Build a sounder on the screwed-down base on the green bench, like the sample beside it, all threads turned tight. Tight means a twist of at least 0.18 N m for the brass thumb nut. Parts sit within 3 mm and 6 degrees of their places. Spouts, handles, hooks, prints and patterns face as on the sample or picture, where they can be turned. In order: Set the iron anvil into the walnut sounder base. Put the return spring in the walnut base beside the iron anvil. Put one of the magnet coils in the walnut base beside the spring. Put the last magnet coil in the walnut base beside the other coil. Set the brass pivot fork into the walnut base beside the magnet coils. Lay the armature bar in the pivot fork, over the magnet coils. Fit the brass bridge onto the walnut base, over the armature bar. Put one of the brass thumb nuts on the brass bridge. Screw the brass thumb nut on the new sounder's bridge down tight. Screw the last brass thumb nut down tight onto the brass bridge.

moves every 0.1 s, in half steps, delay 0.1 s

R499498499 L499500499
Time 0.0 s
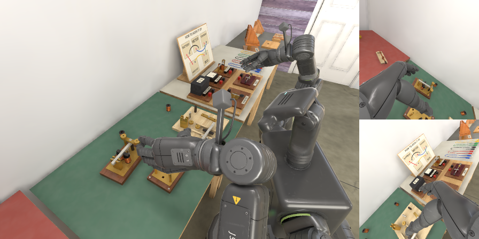C541 R577594449419558498511519598096t515488623i521606624m504606625r487607622l472604602e660620449 L495584333480552583597496525096t515512623i521394624m504394625r487393622l472396602e522611241

R501494499 L501494499
R503484497e511486492 L503484497e497494508
R506472497501500501500e520468489 L506468497501500501500e496484513
R504460499e524454490 L506458497e501474513
R504452499e523442492 L504450499e504466513
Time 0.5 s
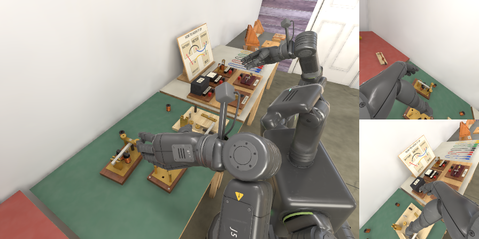C541 R578589449418557498510519598096t515488623i521606624m504606625r487607622l472604602e664614447 L496578333480551583597496525096t515512623i521394624m504394625r487393622l472396602e522608243

R501444499e521434490 L501444499e504460516
R499444499e518436493 L499446499e506458514
R497452500e516442496 L496454499e508462509
R496456499e514446497 L496456499e508464506
R497460497e513450499 L497460500e507466504
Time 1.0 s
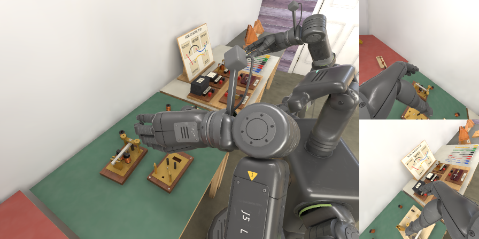C541 R579576449418558498511519598096t515488623i521606624m504606625r487607622l472604602e668598445 L496565333480551583597496525096t515512623i521394624m504394625r487393622l472396602e524598246

R499460499e513452499 L497464500e507468504
R496458499e513450499 L496462499e507468504
R496460499e511450500 L496462499e507468504
R496458499e510448499 L496458499e506464506
R496460499e510450499 L496460499e506466506
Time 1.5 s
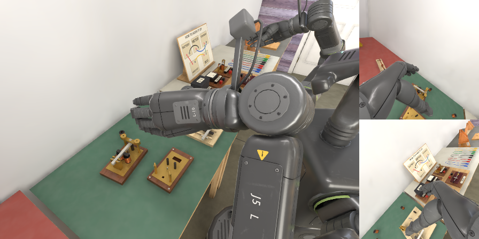C541 R579566449418557498511519598096t515488623i521606624m504606625r487607622l472604602e670587445 L496556333480551583597496525096t515512623i521394624m504394625r487393622l472396602e525591247

R496458499e508448497 L496460499e504466507
R496456499e508448497 L494462500e503466508
R494458500e507448499 L494462500e503468508
R494456500e507446499 L493460499e501466510
R493460499499500499500e507448499 L494462497499500499500e500468511
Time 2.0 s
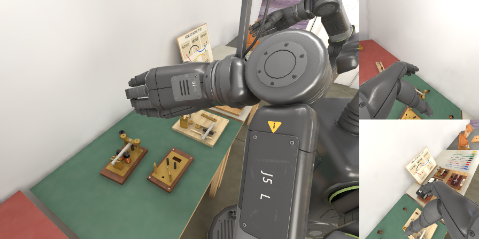C541 R578554449418558498511519598096t515488623i521606624m504606625r487607622l472604602e673570444 L496544333480551583597496525096t515512623i521394624m504394625r487393622l472396602e526580249

R494468497e507454499 L493470499e499474510
R494480497e507470499 L493482499e496488510
Re504486499 Le496500510
hold
R497496500
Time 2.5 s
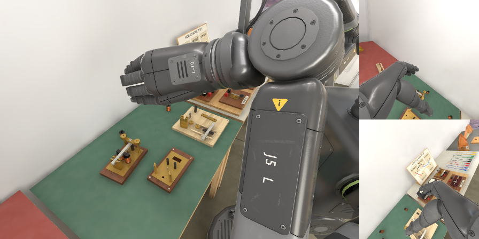C541 R578550449419558497511519598096t515488623i521606624m504606625r487607622l472604602e674564444 L495540333480552583597496525096t515512623i521394624m504394625r487393622l472396602e526577251

R497496500
hold
hold
B502504496
B506516487
B513530475
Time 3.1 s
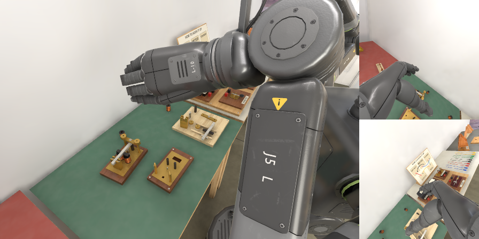C541 R578550449418558498511519597096t515488623i521606624m504606625r487607622l472604602e674564443 L495540333481552583597496525096t515512623i521394624m504394625r487393622l472396602e525577251

B518541465
B521548459
B521549460
B519543464
B515533472
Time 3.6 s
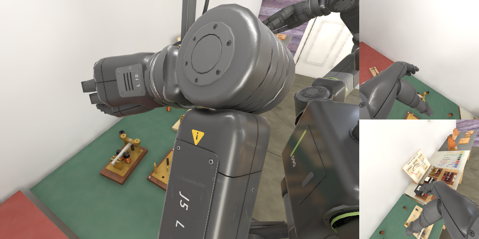C541 R578549428419558510525518595096t515488623i521606624m504606625r487607622l472604602e674563408 L479540325493552585599495511096t515512623i521394624m504394625r487393622l472396602e497577242

B508518484
hold
hold
hold
L497500493
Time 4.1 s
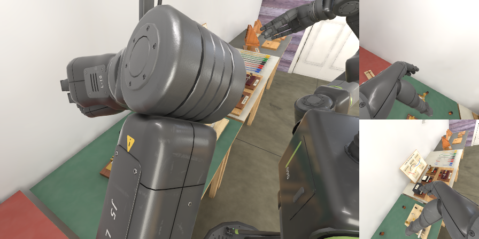C541 R579550426419558513529519594096t515488623i521606624m504606625r487607622l472604602e673564403 L476540327496552585600496507096t515512623i521394624m504394625r487393622l472396602e491577242

hold
hold
L494500498
hold
hold
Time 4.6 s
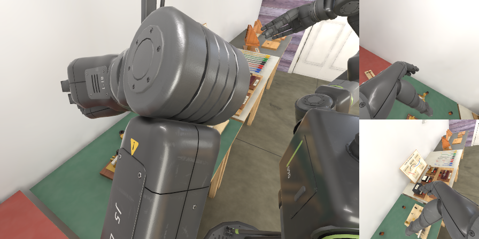C541 R579550425420558513529519594096t515488623i521606624m504606625r487607622l472604602e673563402 L476540326496552585600496507096t515512623i521394624m504394625r487393622l472396602e491577241

hold
E501501
E511516
E530544
E550573
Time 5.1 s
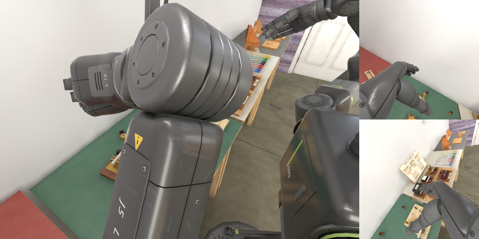C541 R579550425419558513529519594096t515488623i521606624m504606625r487607622l472604602e673564402 L476540327496552585600496507096t515512623i521394624m504394625r487393622l472396602e491577241

E561589
E558584
E541559
hold
hold
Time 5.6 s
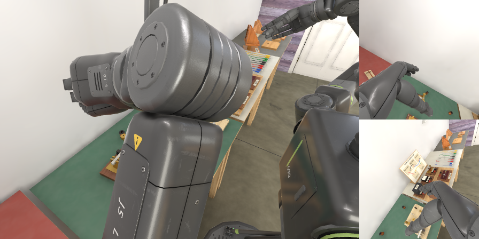C541 R579550425419558513529519594096t515488623i521606624m504606625r487607622l472604602e673564402 L476540327496552585600496507096t515512623i521394624m504394625r487393622l472396602e491577241

hold
hold
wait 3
Li499500500m500504500
Li498500500m500524497r500516501l500505502
Li496500500m501550480r500543492l502529507
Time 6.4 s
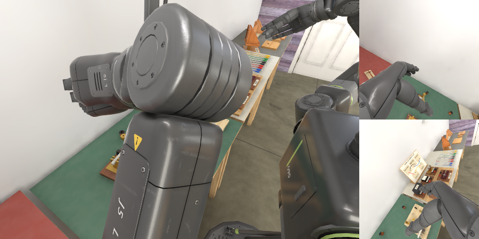C541 R579550425419558513529519594096t515488623i521606624m504606625r487607622l472604602e673564402 L476540327496552585600496507096t515512623i521394624m504397625r487394622l472396602e491577241

Li495500500m502555456r502562465l506558491
Lm502534457r503548448l507558463
Lm501512474l505532455
Lm500503492r501503480l501507467
Lm500501495r500500495l500500489
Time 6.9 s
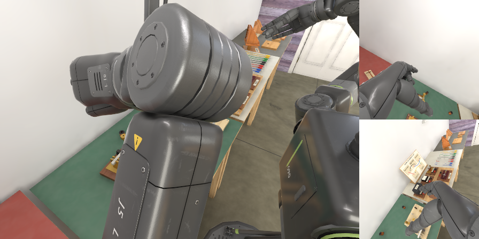C541 R579550425419558513529519594096t515488623i521606624m504606625r487607622l472604602e673564402 L476540327496552585600496507071t515512623i515396624m506455580r490461574l479462573e491577241

Lr500499496l500500495
Ri499500500m500496500
Ri497500500m500476497r500484501l500495502 Lr500500498
Ri496500500m501449480r500456492l502471507 Lr500500499
Ri495500500m502445456r502438465l506442491
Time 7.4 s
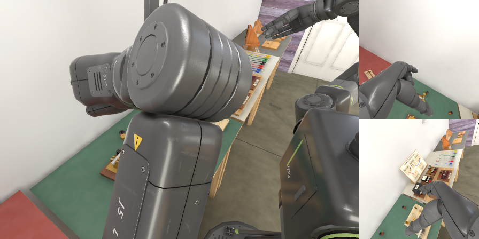C541 R579550425419558513529519594096t515488623i520606624m504598625r487603622l472603603e673564402 L476540327496552585600496507071t515512623i515396624m506456575r490460567l478461560e491577241

Rm502466457r503453448l507442463
Rm501488474r502479458l505468455
Rm501497492l501493470
Rm500499495l500500490
Rr500500498l501500498
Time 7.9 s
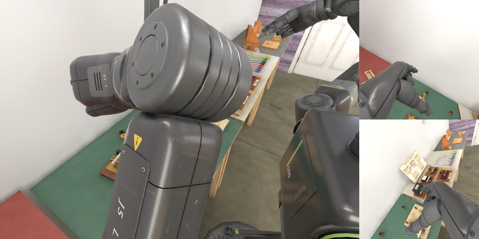C541 R579550425419558513529519594071t515488623i515605624m506543578r490540570l478539564e673564402 L476540327496552585600496507071t515512623i515396624m506456575r490460566l478461560e491577241

Rr500500498l501500498
Rm500500499r500500498
Rr500500498l500500498
Rl500500498
hold
Rr500501499
R496500501t500503501i500492502l500500499 L496502498t500497501i500503501
R491508505501492494500t500508502i500486502 L492512499495504504500t500492501i500508501
R485518509501482489500t500511501i500484501 L487526500488510507500t500489501i500512501
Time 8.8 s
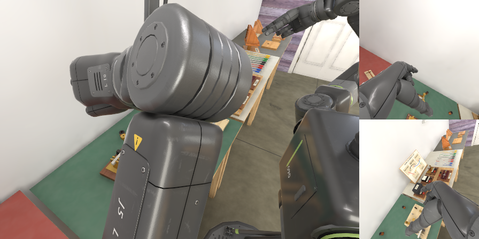C541 R579550425420558512528519594068t515489623i515601625m506543575r490540566l479539560e673564403 L476540327496552585600496507069t515511623i515398625m506456575r490460566l478461560e491578241

R473534518505468481500t500512501i500488500 L478548502477520516500t500489501i500509500
R464548525509456475500t500510500i500490500 L471566502469526522500t500488500i500505499
R459556529510448474500t500510500i500488500 L466580501464530525500t500488500i500506499
R458558530513446475500t500510500i500488500 L466586501462534527500t500489500i500509500
R458560530516444475500t500510500i500488500 L464590500462538529500t500489500i500510500
